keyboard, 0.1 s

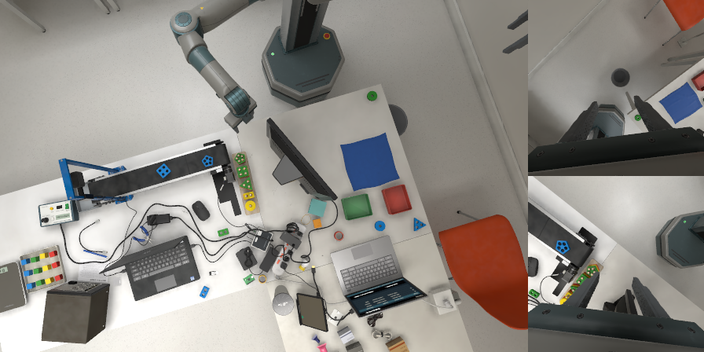R -97 1197 329, 0 100 -2, 70 2 71, 77. L 888 1003 588, 0 100 0, -25 0 -97, 84. Base. Camera 1462, -1 100 9, 100 1 0

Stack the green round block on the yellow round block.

R> d18 r1 w15 q1
